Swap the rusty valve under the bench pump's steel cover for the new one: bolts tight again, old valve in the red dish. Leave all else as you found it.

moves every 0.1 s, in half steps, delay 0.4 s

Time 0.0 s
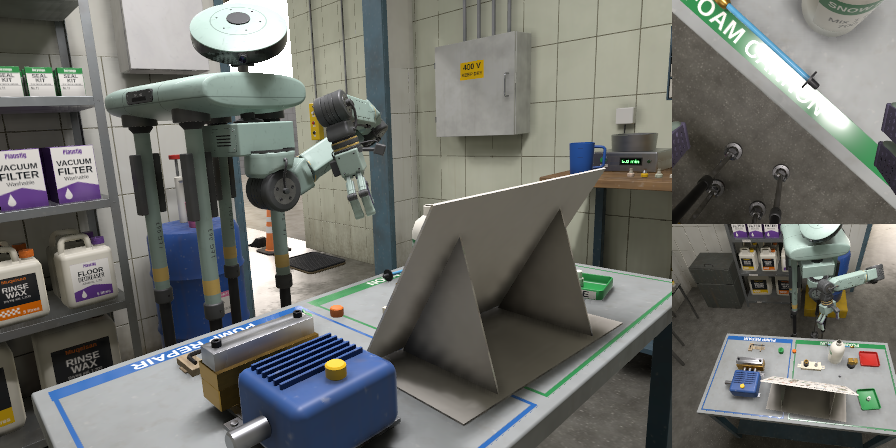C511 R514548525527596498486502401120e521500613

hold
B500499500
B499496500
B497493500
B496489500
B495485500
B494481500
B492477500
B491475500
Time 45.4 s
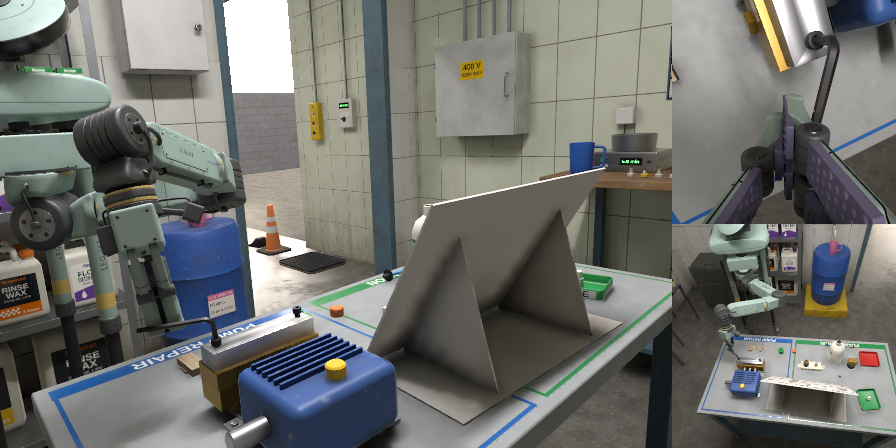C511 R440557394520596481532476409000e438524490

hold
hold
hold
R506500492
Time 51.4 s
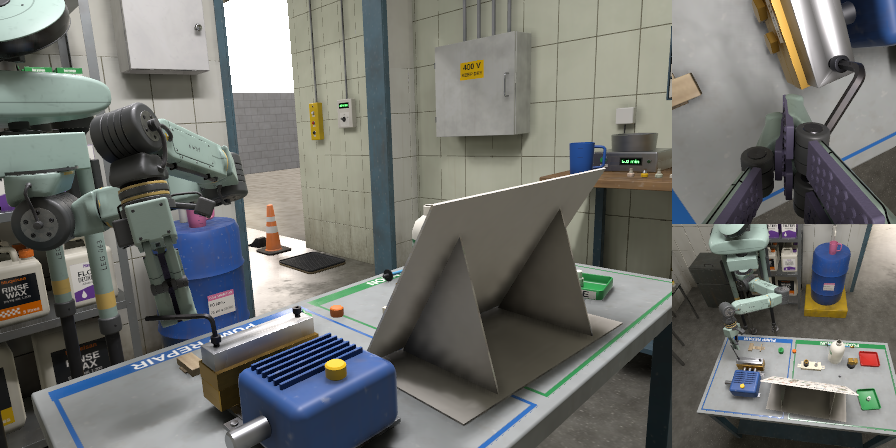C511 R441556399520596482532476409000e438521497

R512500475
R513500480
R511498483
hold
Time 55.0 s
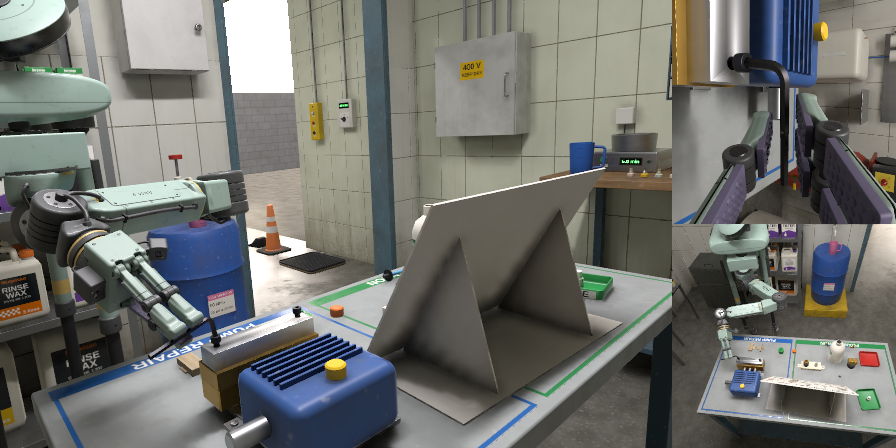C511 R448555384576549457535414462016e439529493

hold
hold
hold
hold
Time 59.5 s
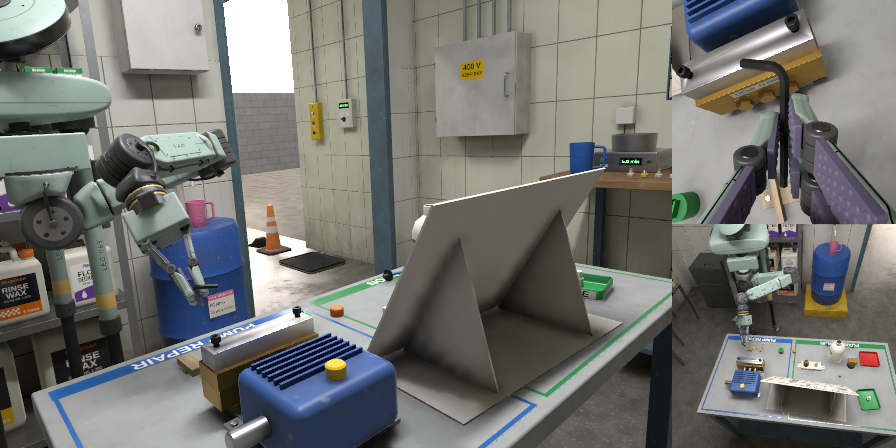C511 R443554417549576456414531459005e424509535

R494544537532562481500
R494546537530562481500
R494546530525550485500
R497548522520538489500
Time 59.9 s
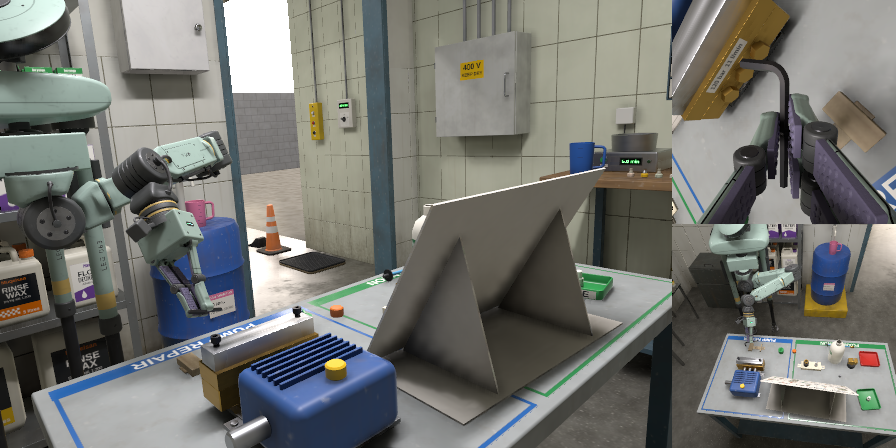C511 R442562425542580458413549508005e420510542

R498540511512522493500
R499528504
R499514502
hold
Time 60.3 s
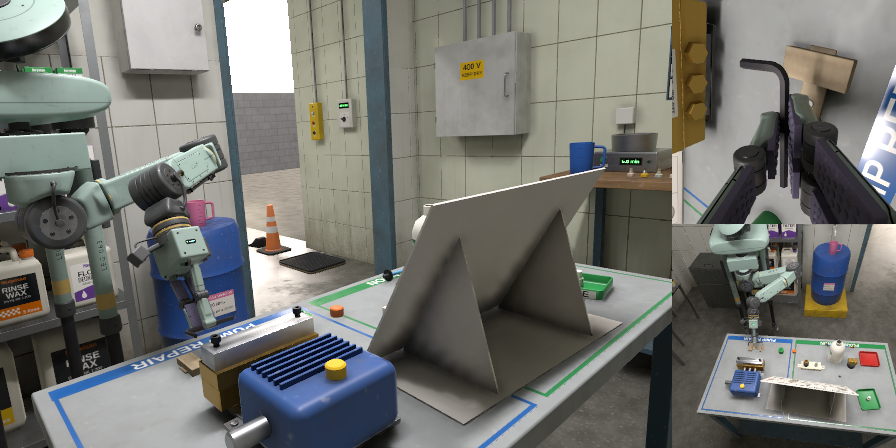C511 R440573433534585459436553556005e416512548

hold
hold
R500502500
R501504498
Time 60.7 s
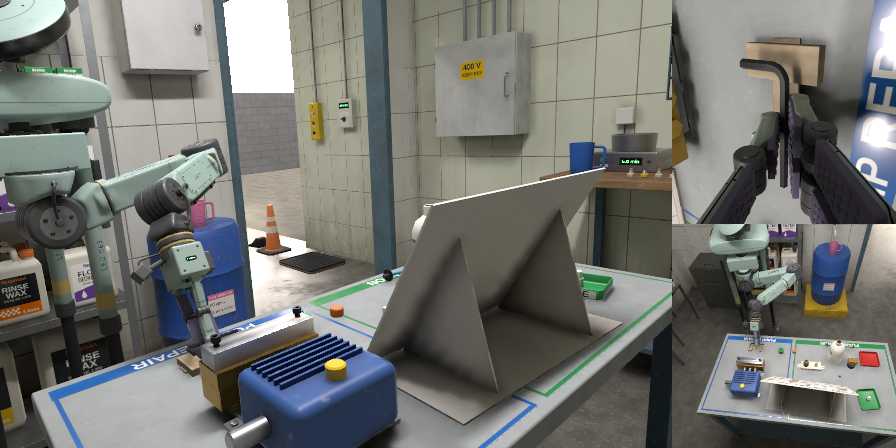C511 R440579434533586460444551565005e416514548

R501510498501500503500
R500512500
R500510500502500501500
R498506499502500501500
R500504500
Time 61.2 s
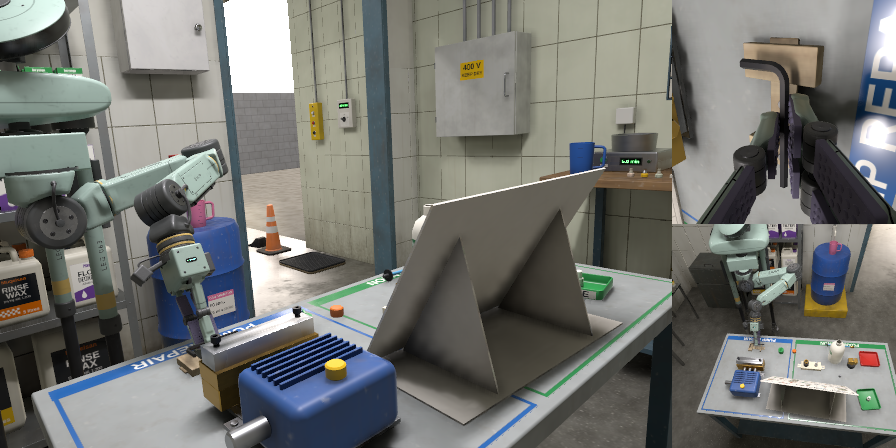C511 R440580434533586461444551565005e416514548

R500502500500500500510
R500500500500500500508
hold
R500500500
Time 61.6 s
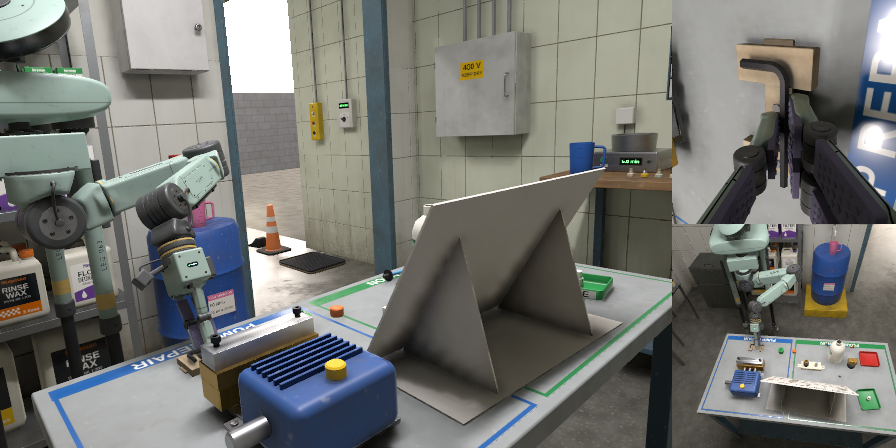C511 R440582434532587461443550565005e417515547

hold
R499494502
R499482502
R505462496503500502500
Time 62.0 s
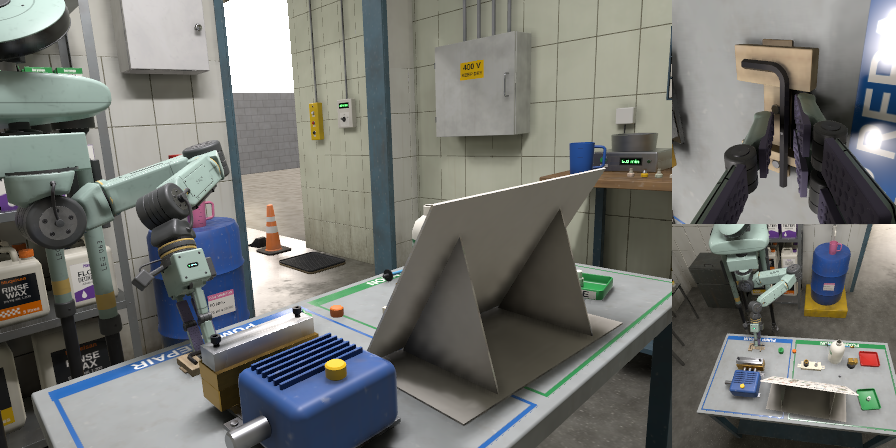C511 R440582434532587461443550565014e417515547

R515444486508500506500
R532426466514500512500
R549414449519500515540e542460413
R562416433525500520500e561482382
R568430425530500523500e569502356
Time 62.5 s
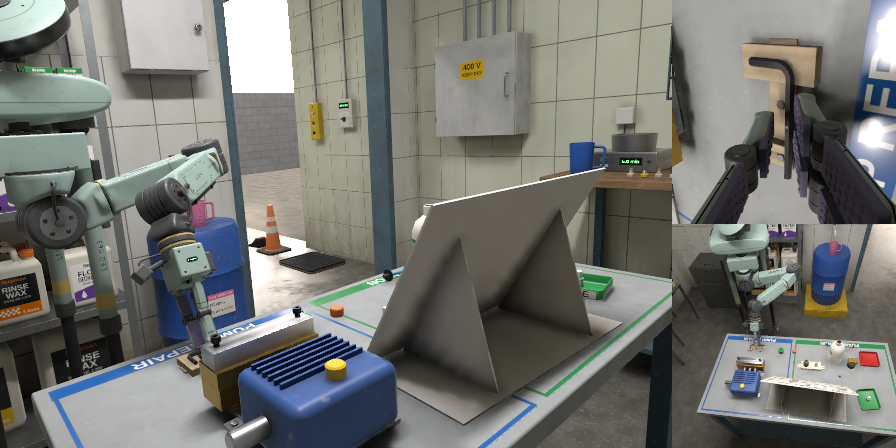C511 R440578434531587462443549566014e417513547

R571452417531500526500e558500336
R572474416532500527500e542498325
R566492421529500522500
R557508435522500515500
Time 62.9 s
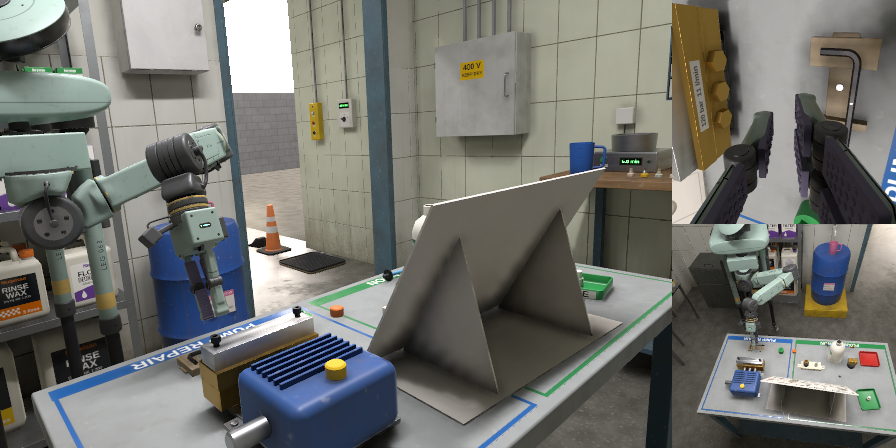C511 R448564427524593471439537570015e424506531

R540518459
R525518478
R513514492
hold
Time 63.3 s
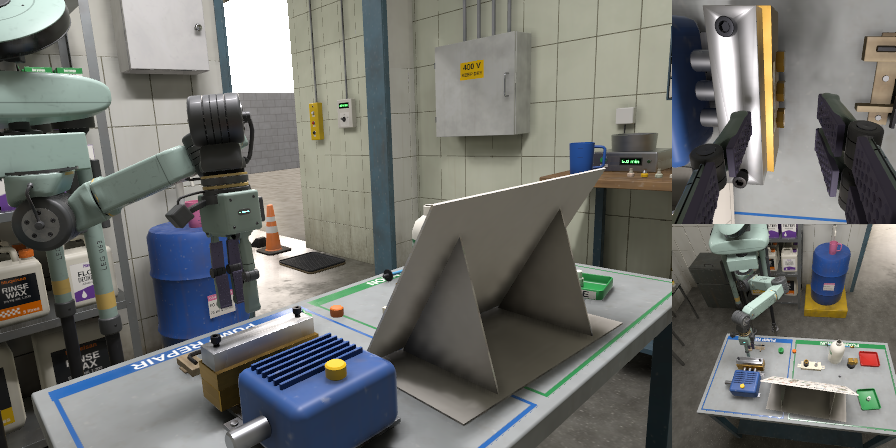C511 R462555411504600493435508576045e434506497

hold
R502500501500500500500
hold
hold
